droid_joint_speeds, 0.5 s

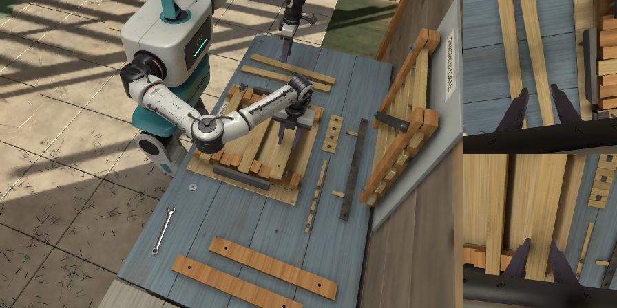R joints 90 25 -84 81 89 -95 -35, 525 -120 116, 0 0 -100, 100 0 0, 39. L joints 86 71 -78 117 93 -97 45, 391 329 128, 0 -1 -100, 0 -100 1, 48. Torso joints 363. Base. Camera 594 -849 1023, -21 55 -81, 93 36 0

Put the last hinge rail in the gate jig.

[-0.05, -0.19, -0.02, -0.35, -0.06, 0.06, -0.16, 0.78, 0.00, 0.00, 0.00, 0.00, 0.00, 0.00, 0.00, 0.62, 0.000, 0.000, 0.000, 0.000]
